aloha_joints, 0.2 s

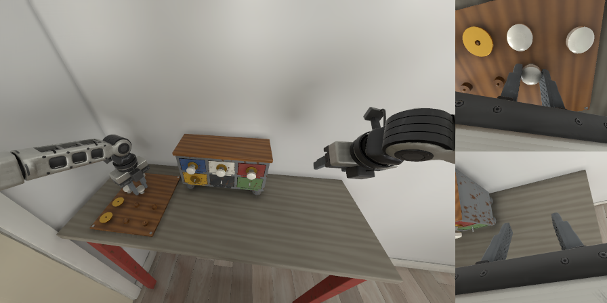R joints 121 56 -123 125 66 -62 -107, 472 -216 236, 56 2 -83, 5 -100 0, 62. L joints 71 63 -92 79 85 -70 -95, 457 418 34, 0 0 -100, 93 -38 0, 28. Torso joints 481. Base. Camera 125 14 527, 78 12 -62, 16 -99 0
[1.236, 1.100, -1.606, 1.383, 1.477, -1.219, -1.653, 0.26, 2.104, 0.985, -2.139, 2.188, 1.153, -1.076, -1.867, 0.57, 0.481, 0.000, 0.000, 0.000]

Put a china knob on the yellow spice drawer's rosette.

[1.258, 1.155, -1.587, 1.485, 1.449, -1.210, -1.584, 0.19, 2.105, 0.986, -2.139, 2.189, 1.152, -1.077, -1.866, 0.57, 0.481, 0.000, 0.000, 0.000]
